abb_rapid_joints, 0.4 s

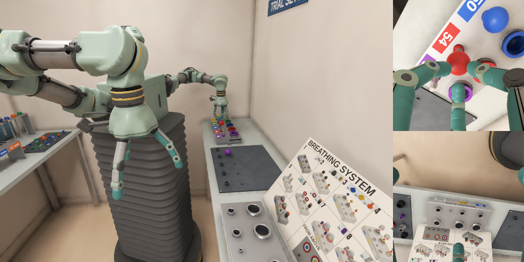R joints 5 121 3 110 -91 104 76, 329 -462 337, 0 0 -100, 0 100 0, 142, tips 0 -82 147, 71 41 147, -71 41 147. L joints 67 93 -72 122 -124 103 87, 310 472 129, 0 0 -100, 0 100 0, 24, tips 0 20 147, 16 -9 147, -18 -10 146. Torso joints 366. Base. Camera 578 -784 583, -31 87 -39, 95 31 -5
T_ROB_R: MoveAbsJ [4.5,121.1,3.0,110.3,-90.9,104.4,76.0], vmax, fine, tool0;
T_ROB_R: g_MoveTo 142.1;
T_ROB_R: Set_thumb [0.0,-81.8,146.7];
T_ROB_R: Set_index [70.7,40.8,146.7];
T_ROB_R: Set_middle [-70.7,40.8,146.7];
T_ROB_L: MoveAbsJ [67.4,93.0,-71.9,122.4,-123.9,103.4,87.2], vmax, fine, tool0;
T_ROB_L: g_MoveTo 23.7;
T_ROB_L: Set_thumb [0.0,20.4,146.7];
T_ROB_L: Set_index [16.0,-9.4,146.9];
T_ROB_L: Set_middle [-17.8,-10.4,146.5];
Set_torso [365.6];
Set_base [0.0,0.0,0.0];

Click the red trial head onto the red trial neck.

T_ROB_L: g_MoveTo 7.1;
T_ROB_L: Set_thumb [0.0,10.5,146.9];
T_ROB_L: Set_index [8.1,-4.8,147.0];
T_ROB_L: Set_middle [-11.5,-6.2,146.6];
